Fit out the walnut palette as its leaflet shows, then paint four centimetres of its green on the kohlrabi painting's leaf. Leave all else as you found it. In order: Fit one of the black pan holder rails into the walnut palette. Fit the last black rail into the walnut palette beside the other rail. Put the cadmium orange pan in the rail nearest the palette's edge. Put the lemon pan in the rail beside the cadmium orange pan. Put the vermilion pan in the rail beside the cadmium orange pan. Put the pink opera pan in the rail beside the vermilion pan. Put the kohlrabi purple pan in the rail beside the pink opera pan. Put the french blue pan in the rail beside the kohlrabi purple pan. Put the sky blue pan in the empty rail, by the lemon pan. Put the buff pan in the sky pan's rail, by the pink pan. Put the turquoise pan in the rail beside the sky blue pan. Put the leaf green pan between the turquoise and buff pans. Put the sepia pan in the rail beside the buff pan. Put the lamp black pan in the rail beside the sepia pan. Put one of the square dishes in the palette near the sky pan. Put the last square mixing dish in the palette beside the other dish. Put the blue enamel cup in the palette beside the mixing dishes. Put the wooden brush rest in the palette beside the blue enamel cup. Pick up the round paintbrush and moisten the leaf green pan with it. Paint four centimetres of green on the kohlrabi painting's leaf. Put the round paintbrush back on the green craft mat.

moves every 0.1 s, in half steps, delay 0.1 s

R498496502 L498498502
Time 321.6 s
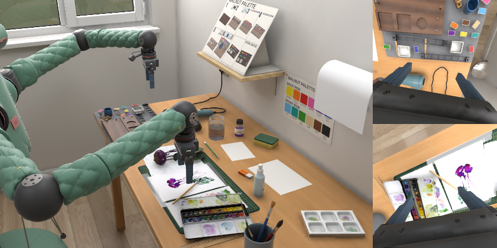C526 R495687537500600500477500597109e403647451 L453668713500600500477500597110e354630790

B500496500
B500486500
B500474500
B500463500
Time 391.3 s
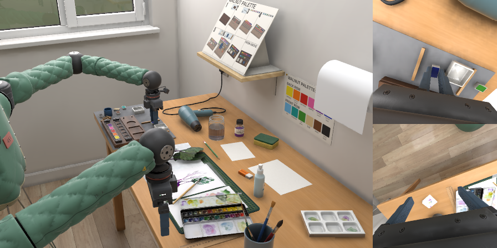C526 R479672457500600500477500597109e377648389 L458709690500600500553500415018e350652758

L478458499500466500500e496484501
L460476500500464500500e483488506
L446488498500462500500e470498512
Re512502504 L438496497498462500500e462504513
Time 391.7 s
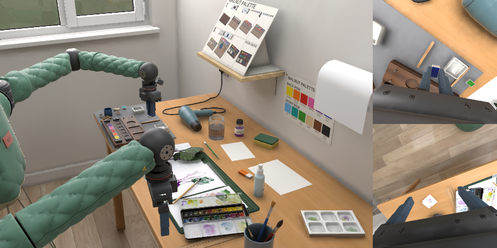C526 R479672457500600500477500597109e377647389 L453700690500600501571500429018e347648759

L440496497498464500500
L438500497500462502500
L438496495500462502500
L438498497500464500500
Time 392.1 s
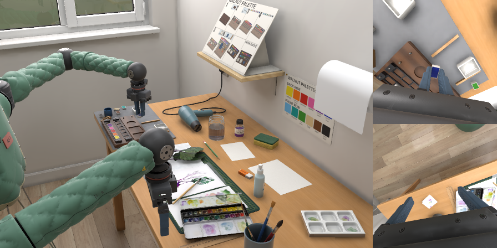C526 R479672457500600500477500597109e377648389 L440700689500600500588500453018e337648762

L436498497498462500500
L438498497498462500500
L438500497500462500500e456498510
L438498497500464502500e463498507
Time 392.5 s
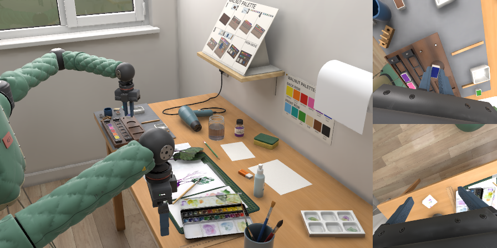C526 R479672457500600500477500597109e378648389 L427699688501600500598499480018e326649765

L438496497500464502500e461502506
L438498497500462500500e454500507
L438502497498462500500
L442500498498464500500
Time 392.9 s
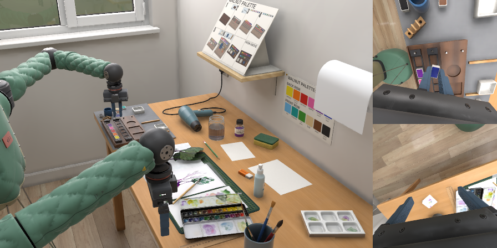C526 R479672457500600500477500597109e378648389 L413700687501600500600499509018e314649767

L450510497500466502500
L468524499500472502500
L486526502500480500500
L494516501
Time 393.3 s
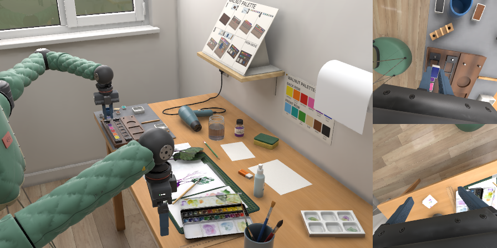C526 R479672457500600500477500597109e378648389 L403702687500600500594500534018e306650768

L498508500500498500500
L498504500
hold
hold
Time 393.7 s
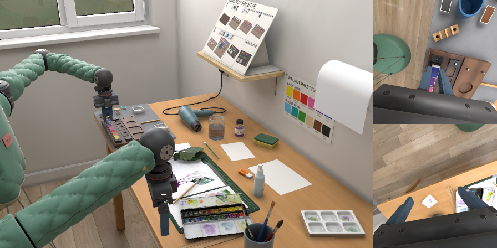C526 R479672457500600500477500597109e378648389 L403705687500600500593500538018e305651768

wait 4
L498500502
L496504501
L496506501
L498506502
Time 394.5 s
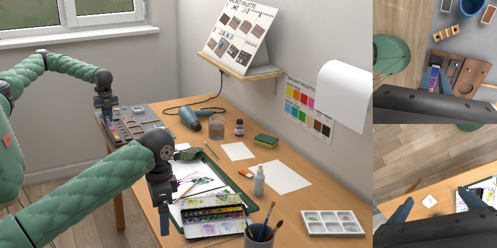C526 R479672457500600500477500597109e378648389 L402706687500600500593500538018e305651768

L498506500
L498506500
L498506502
L498508502
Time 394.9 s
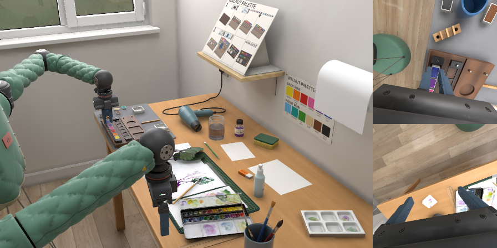C526 R479672457500600500477500597109e378648389 L402708687500600500593500538018e305651768

hold
hold
L500504502500500500510
L500504502500500500509
hold
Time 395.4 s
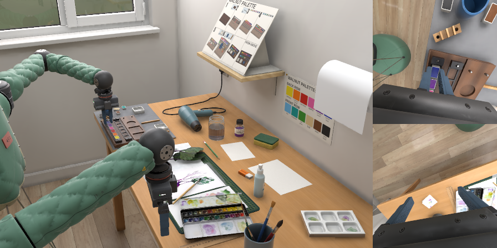C526 R479672457500600500477500597109e378648389 L402708687500600500593500538018e305652768

hold
L498486502
L497462504
L492452527500502498500
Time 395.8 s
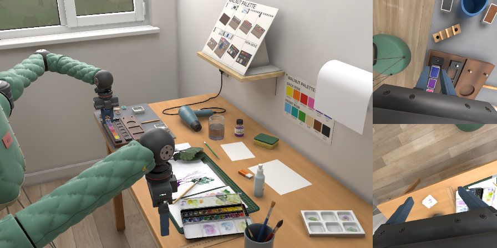C526 R479672457500600500477500597109e378648389 L402706687500600500593500538027e305652768

L484466566
L478484594
L476492606498502500500
L476496610
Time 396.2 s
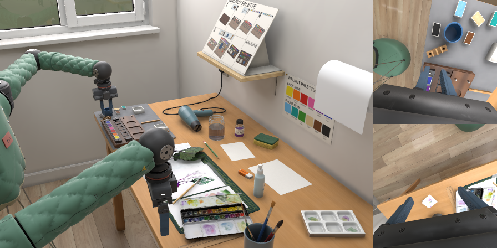C526 R479671457500600500477500597109e378648389 L399700702500600500593500537027e294651768

L476500608500502500500
L477500604502502500500
L477498604
L479510586502502500500
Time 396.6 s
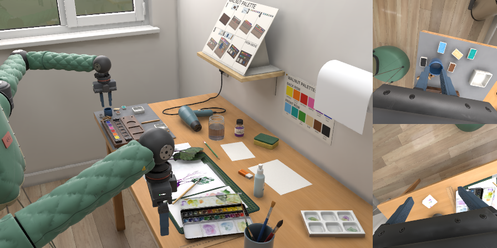C526 R479672457500600500477500597109e378648389 L394700726500600499594500535027e276651766

L487530551
L495532523
L497520506
L498508500500500498500
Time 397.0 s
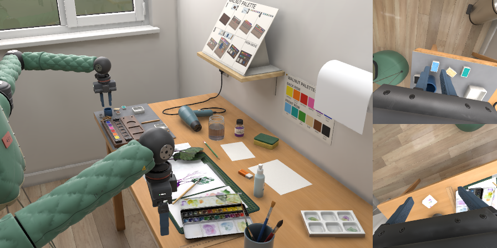C526 R479671457500600500477500597109e378648389 L392706736500600500594500534027e269651764

hold
L498498500
hold
hold
hold
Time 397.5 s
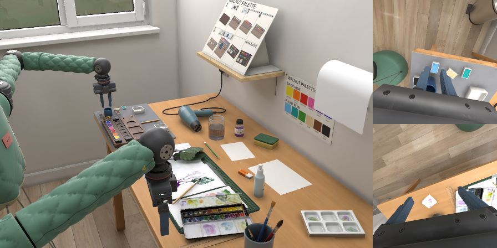C526 R479671457500600500477500597109e378648389 L392707736501600500594500534027e269651764

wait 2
L498508500
L500520500
L500524500
L498522500
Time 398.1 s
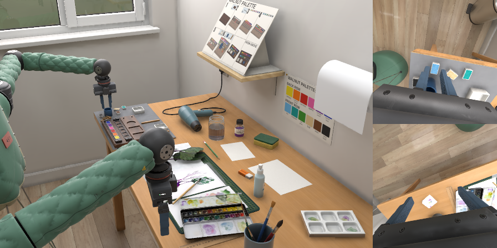C526 R479671457500600500477500597109e378648389 L392709736501600500594500534027e269651764

hold
L498502500
hold
hold
L498498500500500500473
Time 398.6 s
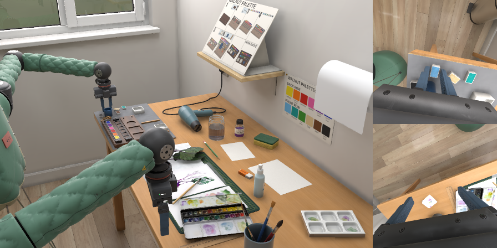C526 R479671457500600500477500597109e378648389 L392712736501600500594500534027e269651764

hold
hold
hold
L498494502
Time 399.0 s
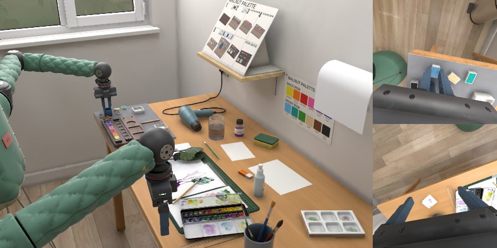C526 R479672457500600500477500597109e378648389 L392713736500600500594500534018e269651764

L498474502
L500452500
L501440494
L504438484
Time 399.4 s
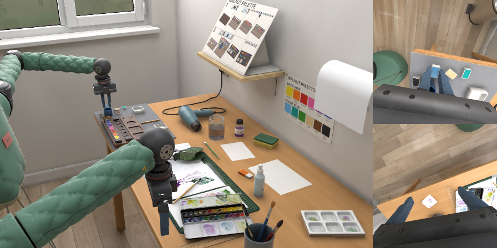C526 R479671457500600500477500597109e378648389 L392706736501600500594499534018e269651764

L519458454
L533482424
L540494407500498502500
Re505500505 L540496407e591496511
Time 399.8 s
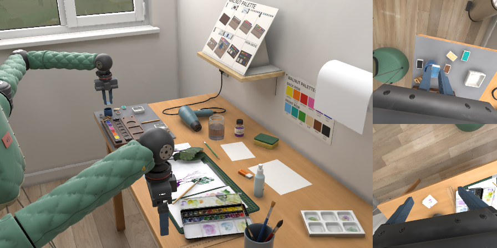C526 R479672457500600500477500597109e378648389 L398699724500600500594500534018e277651766

Re505500505 L540498405e594490508
L540496407500498498500e596490504
L538498407
L540498409
